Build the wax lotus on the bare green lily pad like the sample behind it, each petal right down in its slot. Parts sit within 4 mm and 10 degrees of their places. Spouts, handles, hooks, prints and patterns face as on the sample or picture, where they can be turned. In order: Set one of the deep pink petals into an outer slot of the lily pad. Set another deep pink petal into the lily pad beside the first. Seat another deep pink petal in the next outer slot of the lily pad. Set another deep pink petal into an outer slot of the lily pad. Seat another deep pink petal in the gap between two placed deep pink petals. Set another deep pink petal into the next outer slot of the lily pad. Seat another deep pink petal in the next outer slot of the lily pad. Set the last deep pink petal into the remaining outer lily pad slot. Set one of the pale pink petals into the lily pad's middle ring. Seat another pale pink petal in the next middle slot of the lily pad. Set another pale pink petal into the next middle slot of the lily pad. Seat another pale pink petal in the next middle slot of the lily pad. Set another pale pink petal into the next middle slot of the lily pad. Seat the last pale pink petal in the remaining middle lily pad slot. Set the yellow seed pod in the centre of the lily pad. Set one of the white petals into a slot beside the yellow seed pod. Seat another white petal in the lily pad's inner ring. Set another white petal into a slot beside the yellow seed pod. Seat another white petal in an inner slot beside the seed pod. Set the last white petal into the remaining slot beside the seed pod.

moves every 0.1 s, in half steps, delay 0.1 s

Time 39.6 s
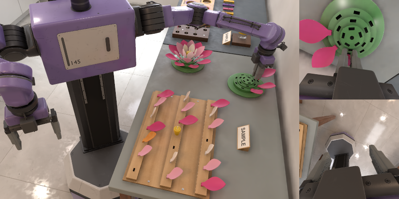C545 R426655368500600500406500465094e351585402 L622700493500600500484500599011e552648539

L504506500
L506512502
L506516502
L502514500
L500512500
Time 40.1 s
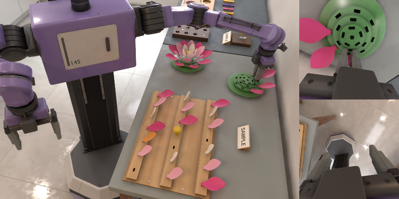C545 R426655368500600500406500465094e351585402 L623701493500600500484500599011e553648539

L498512500
hold
hold
hold
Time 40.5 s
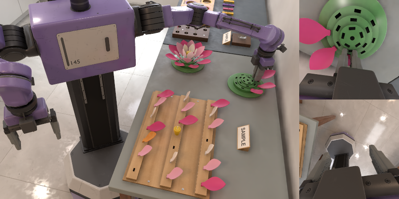C545 R425655368500600500406500465094e351585402 L623702493501600500484500599011e553649539

L502502502
L502492502
L502486502
L500480500
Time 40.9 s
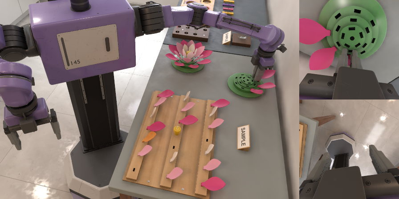C545 R426655368500600500406500465094e351585402 L623702493500600500484500599011e553648539

hold
L498490498
hold
hold
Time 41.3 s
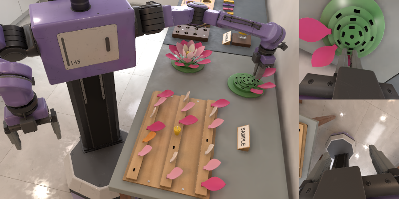C545 R426655368500600500406500465094e351585402 L623700493500600500484500599011e553648539

hold
L498506502
L498512500
L498518500
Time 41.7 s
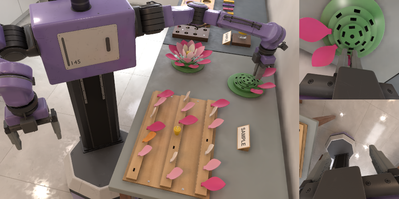C545 R426655368500600500406500465094e351585402 L623700493500600500484500599011e553647539

L500518500
L500516500
L500512500
hold
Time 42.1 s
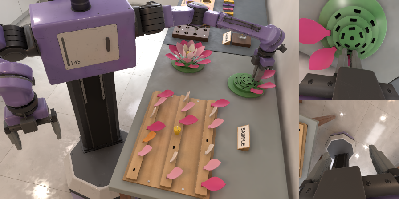C545 R426655368500600500406500465094e351585402 L623702493500600500484500599011e553648539

hold
hold
L502502502
L500494502
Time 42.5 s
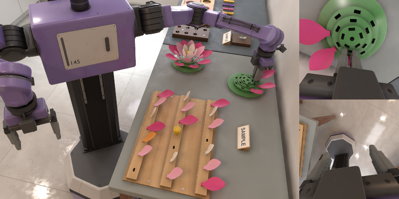C545 R426655368500600500406500465094e351585402 L622702493500600500484500599011e553648539

L500486502
L500480500
hold
hold
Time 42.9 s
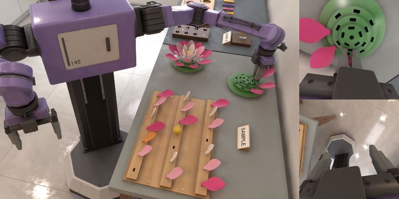C545 R426655368500600500406500465094e351585402 L623700493500600500484500599011e553648539

hold
hold
L502506500e498508498
L500512500
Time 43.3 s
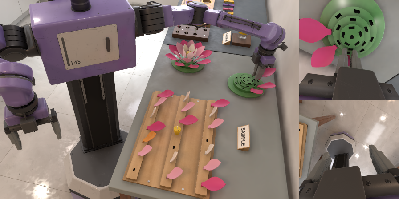C545 R426655368500600500406500465094e351585402 L623700493500600500484500599011e553647539

L500516500
L500514498
L500514500
L500512500
